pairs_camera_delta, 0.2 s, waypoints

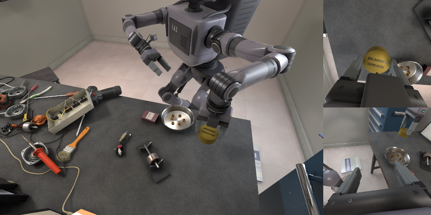R 10 -186 807, 67 74 -3, -47 39 -79, 86. L 172 86 588, 2 70 72, -93 -26 27, 70. Camera 610, -2 -69 -72

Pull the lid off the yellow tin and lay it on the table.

R: position x=+7 y=+16 z=-9 rotation rx=-2.3 ry=+9.4 rz=-1.3 | L: position x=-23 y=-40 z=+27 rotation rx=+0.4 ry=+6.4 rz=+6.4 grip=-10
